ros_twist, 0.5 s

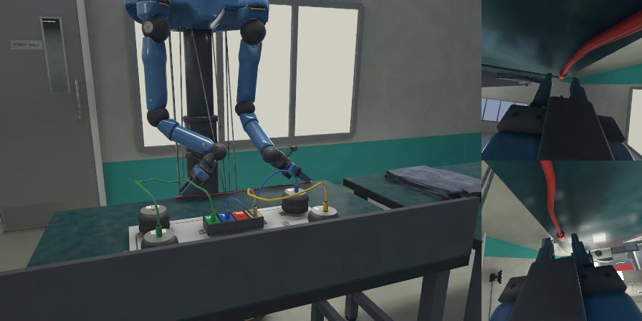R 249 -160 28, -1 -69 -73, 100 0 -1, 38. L 251 415 28, 0 81 -58, -100 0 0, 38. Base. Camera 1607 -362 499, -92 31 -24, 32 95 -1

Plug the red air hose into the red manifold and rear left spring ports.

right_twist: {linear: {x: -0.001, y: -0.006, z: -0.018}, angular: {x: 0.01, y: 0.00, z: 0.00}}
right_gripper: {position: 0.038}
left_twist: {linear: {x: 0.000, y: 0.006, z: -0.017}, angular: {x: 0.00, y: 0.00, z: 0.00}}
left_gripper: {position: 0.038}
cmd_vel: {linear: {x: 0.000, y: 0.000}, angular: {z: 0.000}}
